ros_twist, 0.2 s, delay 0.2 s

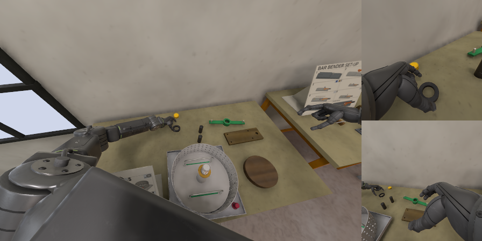R 575 -329 356, -25 59 -77, 92 38 0, 63, tips 13 2 104, 20 77 106, 5 77 105, -8 34 56, -18 33 50. L 570 244 42, 14 -52 -84, -96 -27 1, 46, tips 13 1 105, 13 -80 105, 5 -37 62, -8 -33 55, -18 -33 50. Base. Head 21 52. Camera 125 27 724, 58 22 -78, 36 -93 0

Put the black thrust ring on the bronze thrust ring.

right_twist: {linear: {x: 0.000, y: 0.000, z: 0.000}, angular: {x: 0.00, y: 0.00, z: 0.00}}
right_gripper: {position: 0.063}
right_thumb: {thumb_x: 0.000, thumb_y: 0.000, thumb_z: 0.000}
right_index: {index_x: 0.000, index_y: 0.000, index_z: 0.000}
right_middle: {middle_x: 0.000, middle_y: 0.000, middle_z: 0.000}
right_ring: {ring_x: 0.000, ring_y: 0.000, ring_z: 0.000}
right_little: {little_x: 0.000, little_y: 0.000, little_z: 0.000}
left_twist: {linear: {x: 0.000, y: 0.000, z: 0.000}, angular: {x: 0.00, y: 0.00, z: 0.00}}
left_gripper: {position: 0.047}
left_thumb: {thumb_x: 0.000, thumb_y: 0.000, thumb_z: 0.000}
left_index: {index_x: 0.000, index_y: 0.000, index_z: 0.000}
left_middle: {middle_x: 0.000, middle_y: 0.000, middle_z: 0.000}
left_ring: {ring_x: 0.000, ring_y: 0.000, ring_z: 0.000}
left_little: {little_x: 0.000, little_y: 0.000, little_z: 0.000}
cmd_vel: {linear: {x: 0.000, y: 0.000}, angular: {z: 0.00}}
head: {pan: 0.00, tilt: 0.00}
